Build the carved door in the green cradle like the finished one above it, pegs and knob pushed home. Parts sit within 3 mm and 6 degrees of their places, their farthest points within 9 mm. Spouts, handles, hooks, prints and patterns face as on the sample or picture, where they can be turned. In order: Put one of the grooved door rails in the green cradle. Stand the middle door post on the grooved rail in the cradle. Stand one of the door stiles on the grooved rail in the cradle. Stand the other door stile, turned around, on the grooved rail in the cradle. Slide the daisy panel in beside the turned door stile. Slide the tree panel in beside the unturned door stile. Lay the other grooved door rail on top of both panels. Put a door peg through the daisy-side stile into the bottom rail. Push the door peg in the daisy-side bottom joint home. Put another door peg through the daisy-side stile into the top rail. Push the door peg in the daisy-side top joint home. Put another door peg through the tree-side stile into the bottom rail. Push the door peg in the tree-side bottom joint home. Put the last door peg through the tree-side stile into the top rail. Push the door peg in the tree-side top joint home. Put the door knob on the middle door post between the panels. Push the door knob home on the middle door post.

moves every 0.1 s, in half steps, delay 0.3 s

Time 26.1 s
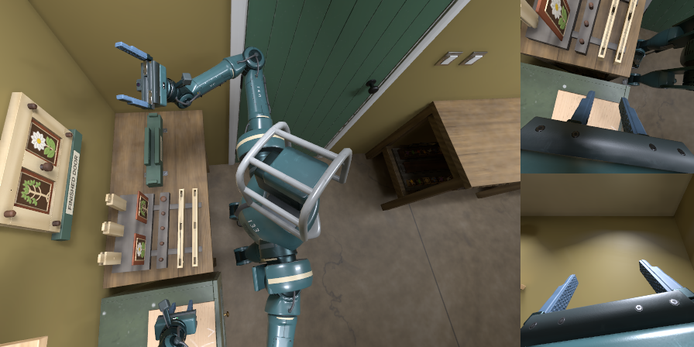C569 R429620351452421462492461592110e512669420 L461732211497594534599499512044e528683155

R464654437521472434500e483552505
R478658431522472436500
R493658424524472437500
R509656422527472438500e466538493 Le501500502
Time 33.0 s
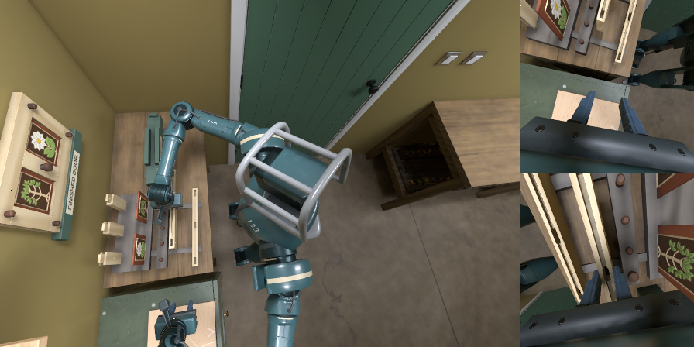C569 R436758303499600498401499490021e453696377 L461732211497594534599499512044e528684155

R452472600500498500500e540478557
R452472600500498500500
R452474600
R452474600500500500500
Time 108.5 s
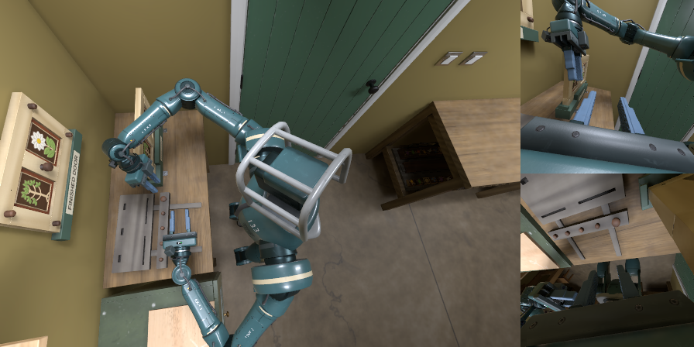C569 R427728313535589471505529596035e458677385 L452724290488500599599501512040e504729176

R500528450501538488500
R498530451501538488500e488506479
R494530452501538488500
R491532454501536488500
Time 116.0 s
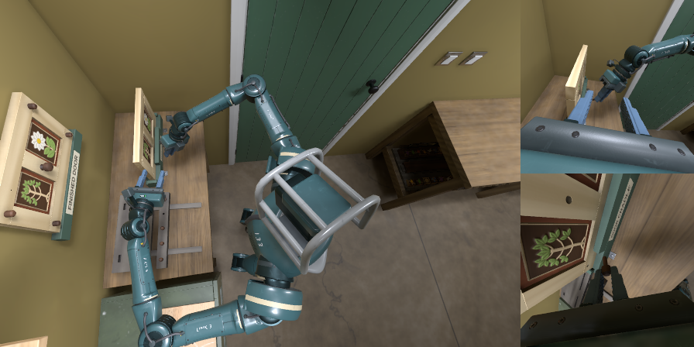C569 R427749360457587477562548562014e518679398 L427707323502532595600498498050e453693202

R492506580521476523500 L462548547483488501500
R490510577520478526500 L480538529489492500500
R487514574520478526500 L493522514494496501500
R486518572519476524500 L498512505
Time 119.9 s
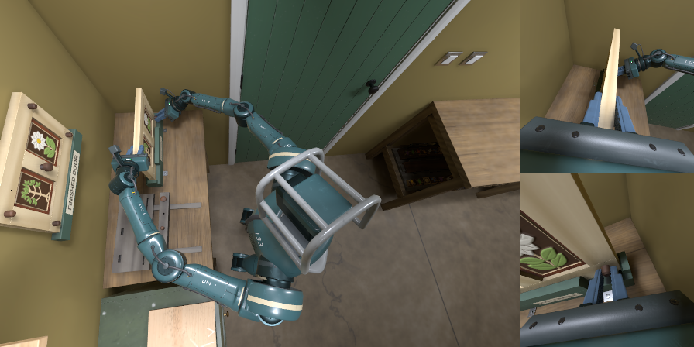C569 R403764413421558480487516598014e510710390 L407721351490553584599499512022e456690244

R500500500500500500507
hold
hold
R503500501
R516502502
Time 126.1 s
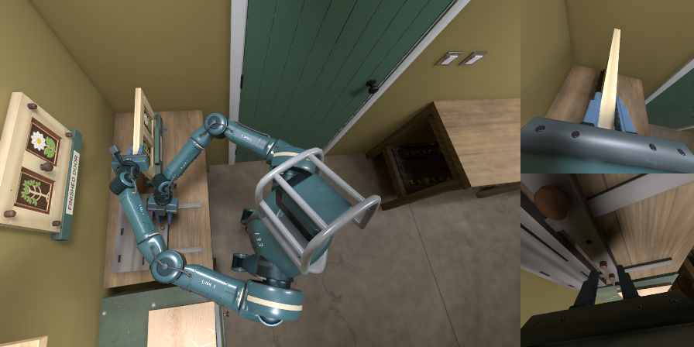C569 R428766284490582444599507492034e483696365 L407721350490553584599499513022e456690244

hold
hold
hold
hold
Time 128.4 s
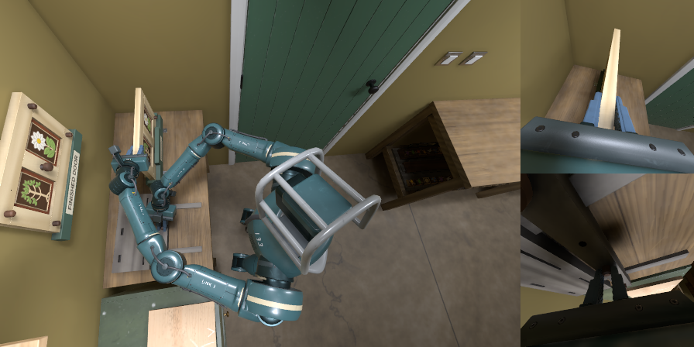C569 R425772279491580441599501487014e482703359 L407721350490553584599499513022e456690243

R558468557517482519500
R573484571519478522500
R575486570519476524500
R571488571521476523500
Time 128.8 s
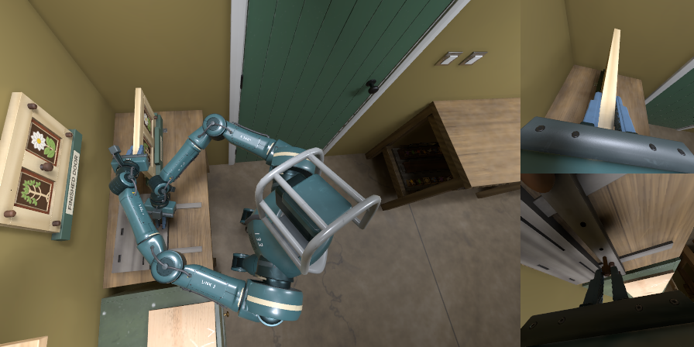C569 R428760282490581443599506491014e483693365 L407721350490553584599499513022e456690244

R567488571521476523500
R557488573520476522500
R545486576520476522500e559466550
R531484580521476523500
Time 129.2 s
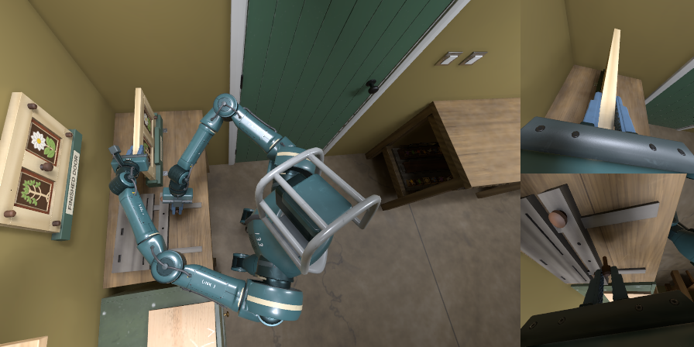C569 R444757296483587453597523509014e493682379 L407721350490553584599499513022e456690243

R519482581521476523500
R502480584521478523500
R491480587519478524500
R477478591519476524500e565514537
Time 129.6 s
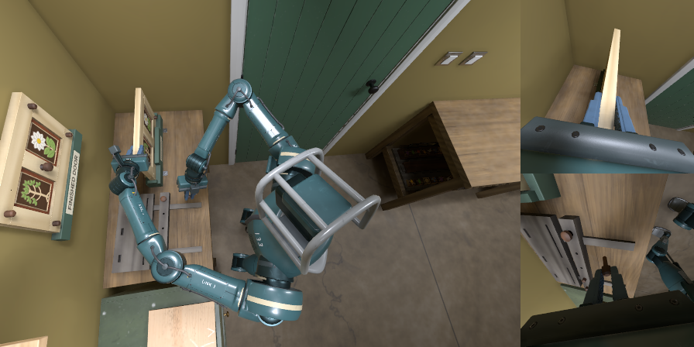C569 R454754312475590463588536529014e506675390 L407721350490553584599499513022e456690243

R468476595521476523500
R461476596521478523500
R461474594519478524500
R460474592519478524500
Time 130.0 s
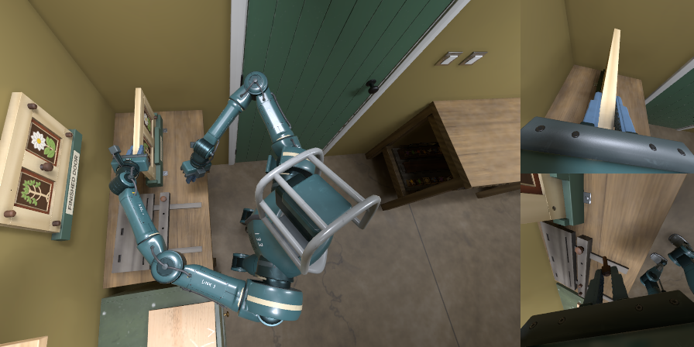C569 R453749330465589471575545549014e520675398 L407721350490553584599499513022e456690243

R460474592519476524500
R458472593521476523500
R459472595522476525500
R461472594520478526500e529506507
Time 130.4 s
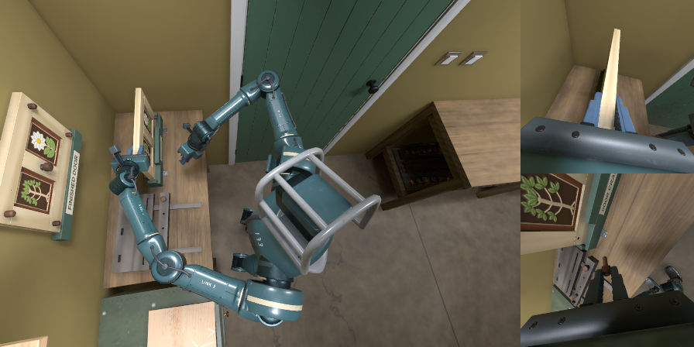C569 R445744350454586478557548567014e531678403 L407721350490553584599499513022e456690243

R460474592519478524500e527504506
R460472592521476523500e517506503
R460474592521476523500e510506502
R457472591520476526500
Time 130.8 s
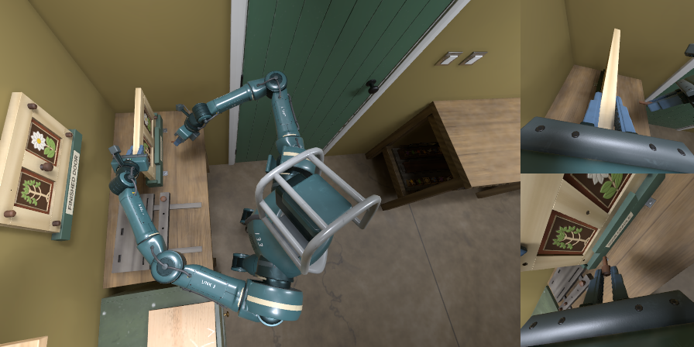C569 R437738370443580482537545582014e538680405 L407721350490553584599499513022e456690243

R456474589520476526500
R456474589522478525500
R453472586521478523500
R449472582521478523500
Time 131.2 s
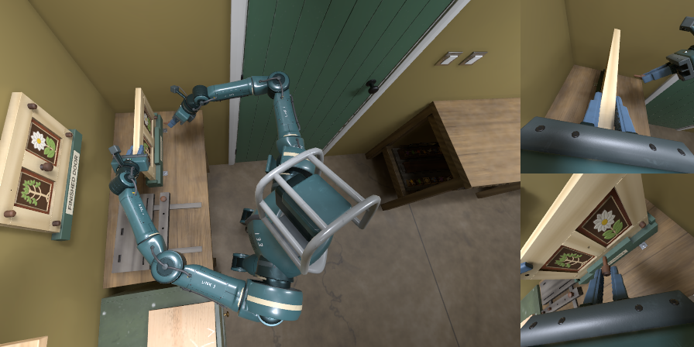C569 R429732390433572482515536592014e540681405 L407721350490553584599499513022e456690243

R447476574519480522500
R453486547513486514500
R462494517
R475498502503498503500
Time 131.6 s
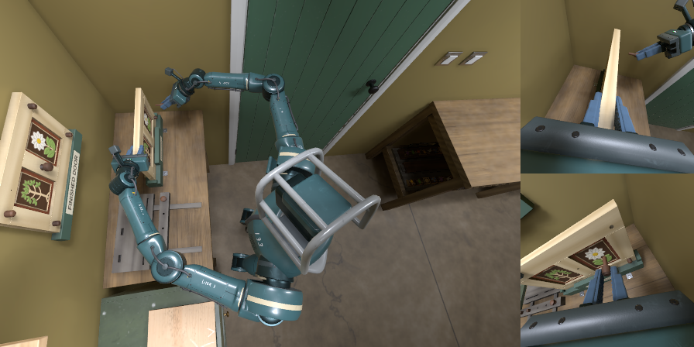C569 R419726408425563481495523597014e534684404 L407721350490553584599499513022e456690243

R487500501
hold
hold
hold
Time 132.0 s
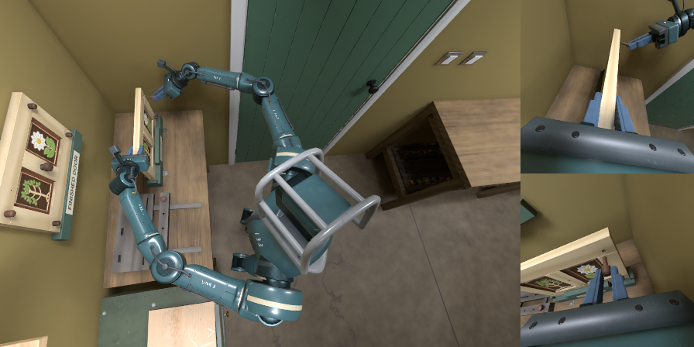C569 R412724414422559479487517598014e526686402 L407721350490553584599499513022e456690243

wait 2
R493500499
R486500498497500499500
R481502496
R479502496
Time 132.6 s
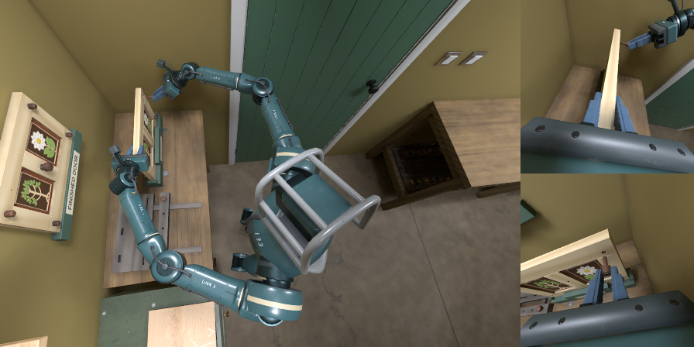C569 R411724414422559480487517598014e525686402 L407721350490553584599499513022e456690243

R479502496
R476500495
R473500494
R468500492
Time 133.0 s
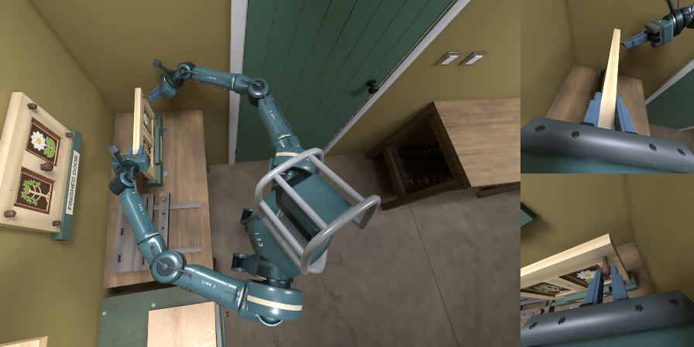C569 R407724413422559479487518598014e521686400 L406721350489553584599499513022e456690243

R470500491
R470500491
R477498493
hold
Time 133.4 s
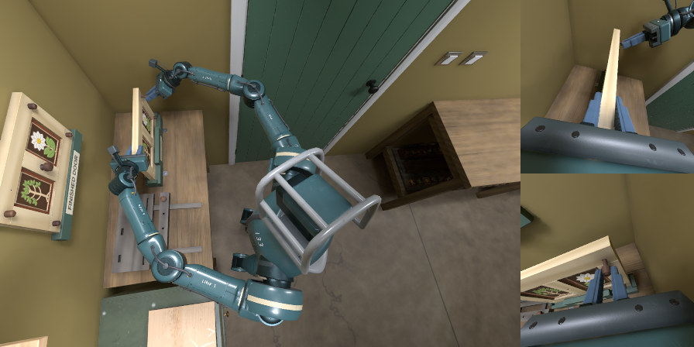C569 R404724413423560479487518597014e517687398 L406721350489553584599498514022e456690244

hold
R497500497501502502500
R509500500500502500510
R510500502500500500506
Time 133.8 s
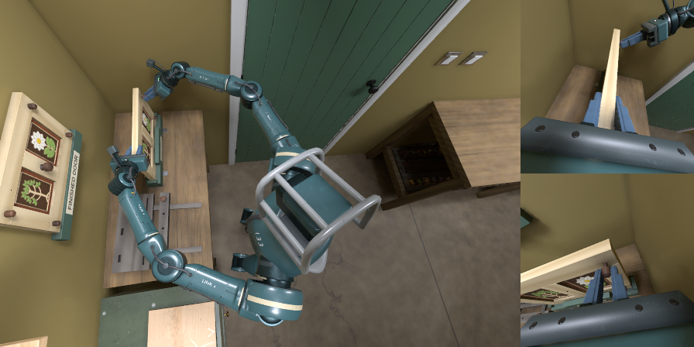C569 R403724413423560478487518597014e514687397 L406721350489553584599497514022e456690244

hold
hold
R503502501
R521504502
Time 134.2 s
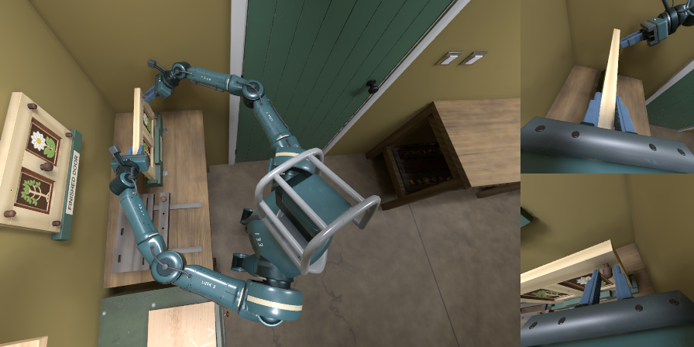C569 R404724413423560479487518598020e516687398 L406721350489553584599499513022e456690243

R538504503
R532502503
R516502502
R503502501
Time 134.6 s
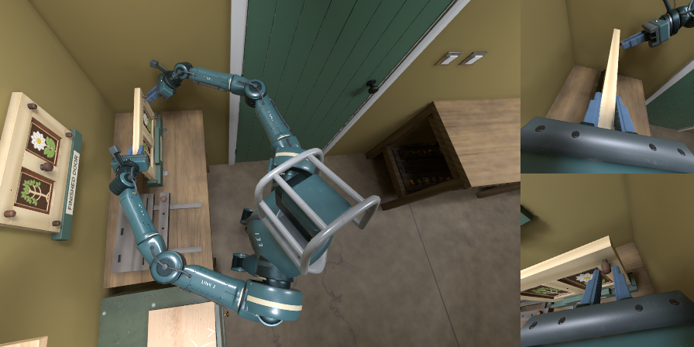C569 R407725413423560479487517598020e518687399 L406721350489553584599499513022e456690243

hold
R500500500499500498479
hold
hold
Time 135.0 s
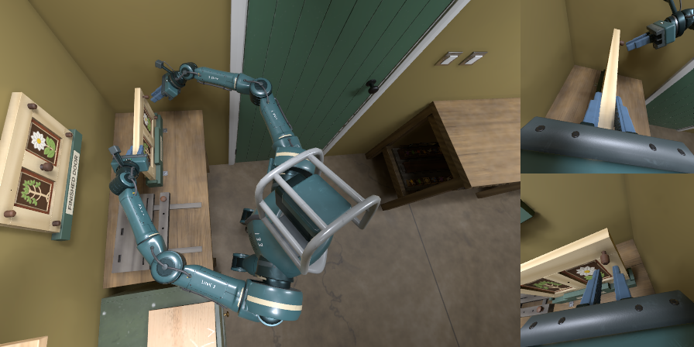C569 R410725414423560479487518598020e524686401 L406721350489553584599499513022e456690243

hold
R498500501
R491500500
R483500497
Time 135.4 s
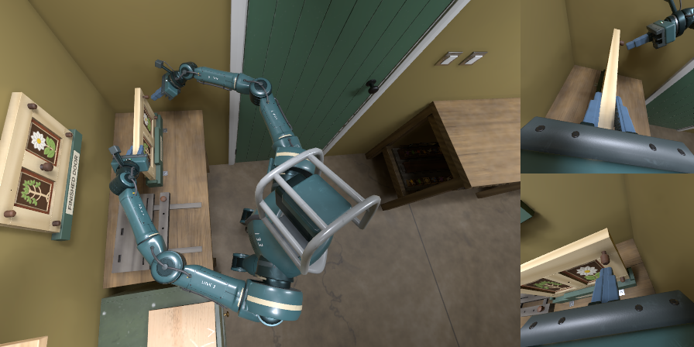C569 R410725413423560479487518598000e523686401 L406721350489553584599499513022e456690243

R477502493
R474500492
R470498491
R466496487499500503500
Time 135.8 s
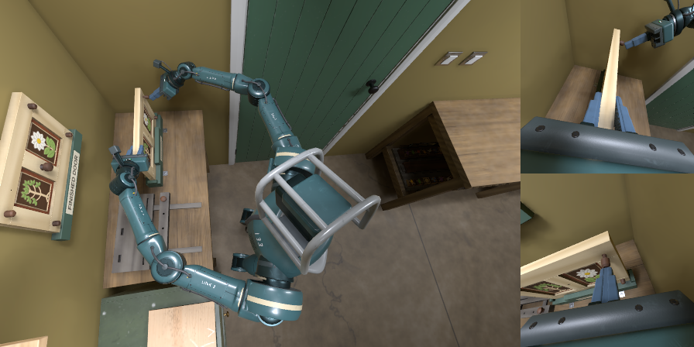C569 R408725413423560479487518598000e522686400 L406721350489553584599499513022e456690243

R463494481
R467498484
R472494486
R475494483
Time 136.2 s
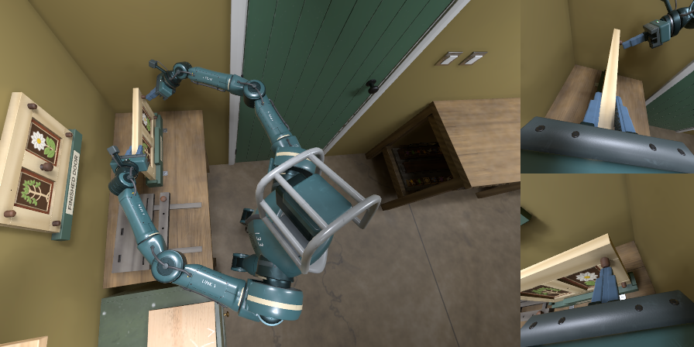C569 R404725413423561479488518598000e517687398 L406721350489553584599498514022e456690244

hold
hold
R504498494499500503500e513490505
R532502499499502498534e541486519
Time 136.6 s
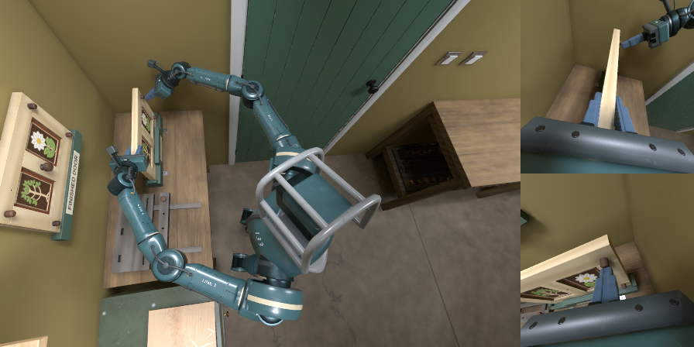C569 R404725413424561479488518598000e515687398 L405721350489553584599497514022e456690244

R557512486496506491500
R568520461493508484500
R558524428488512479500
R544530406485514472500
